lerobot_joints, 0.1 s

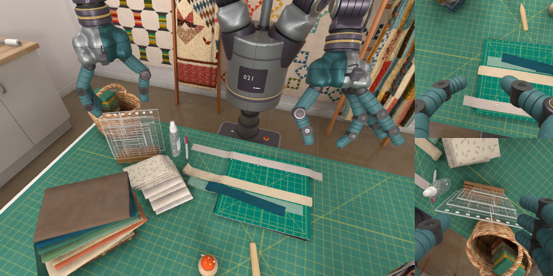R joints -9 39 -26 79 -1 59 40, 785 -346 284, 5 4 -100, 62 -78 0, 121, tips 0 -76 232, 37 73 234, 0 73 234, -37 73 234. L joints -37 31 -50 118 1 9 92, 736 300 259, 48 11 -87, 17 -98 -3, 59, tips 0 45 232, 37 -164 206, 0 -42 234, -37 -164 207. Torso joints 246. Camera 1299 135 718, -68 -24 -69, -32 95 0
{"right_j1.pos": -8.7, "right_j2.pos": 38.6, "right_j3.pos": -25.9, "right_j4.pos": 78.6, "right_j5.pos": -1.0, "right_j6.pos": 58.9, "right_j7.pos": 40.3, "right_grip.pos": 60, "right_thumb_x.pos": 0.0, "right_thumb_y.pos": -75.6, "right_thumb_z.pos": 231.9, "right_index_x.pos": 36.8, "right_index_y.pos": 73.3, "right_index_z.pos": 234.4, "right_middle_x.pos": 0.0, "right_middle_y.pos": 73.3, "right_middle_z.pos": 234.4, "right_ring_x.pos": -36.8, "right_ring_y.pos": 73.3, "right_ring_z.pos": 234.4, "left_j1.pos": -37.3, "left_j2.pos": 30.9, "left_j3.pos": -49.9, "left_j4.pos": 118.2, "left_j5.pos": 1.4, "left_j6.pos": 8.5, "left_j7.pos": 91.6, "left_grip.pos": 29, "left_thumb_x.pos": 0.0, "left_thumb_y.pos": 45.0, "left_thumb_z.pos": 232.1, "left_index_x.pos": 36.8, "left_index_y.pos": -164.4, "left_index_z.pos": 206.3, "left_middle_x.pos": 0.0, "left_middle_y.pos": -42.5, "left_middle_z.pos": 234.4, "left_ring_x.pos": -36.8, "left_ring_y.pos": -164.1, "left_ring_z.pos": 206.6, "t1.pos": 245.8}

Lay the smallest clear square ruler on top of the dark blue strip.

{"right_j1.pos": -8.5, "right_j2.pos": 44.5, "right_j3.pos": -26.3, "right_j4.pos": 72.5, "right_j5.pos": -2.1, "right_j6.pos": 62.3, "right_j7.pos": 41.2, "right_grip.pos": 60, "right_thumb_x.pos": 0.0, "right_thumb_y.pos": -76.1, "right_thumb_z.pos": 231.9, "right_index_x.pos": 36.9, "right_index_y.pos": 73.7, "right_index_z.pos": 234.4, "right_middle_x.pos": 0.0, "right_middle_y.pos": 73.7, "right_middle_z.pos": 234.4, "right_ring_x.pos": -36.9, "right_ring_y.pos": 73.7, "right_ring_z.pos": 234.4, "left_j1.pos": -35.4, "left_j2.pos": 27.0, "left_j3.pos": -50.7, "left_j4.pos": 120.6, "left_j5.pos": 0.8, "left_j6.pos": 6.1, "left_j7.pos": 89.6, "left_grip.pos": 29, "left_thumb_x.pos": 0.0, "left_thumb_y.pos": 45.0, "left_thumb_z.pos": 231.9, "left_index_x.pos": 36.9, "left_index_y.pos": -164.3, "left_index_z.pos": 206.4, "left_middle_x.pos": 0.0, "left_middle_y.pos": -42.6, "left_middle_z.pos": 234.4, "left_ring_x.pos": -36.9, "left_ring_y.pos": -164.4, "left_ring_z.pos": 206.3, "t1.pos": 245.7}
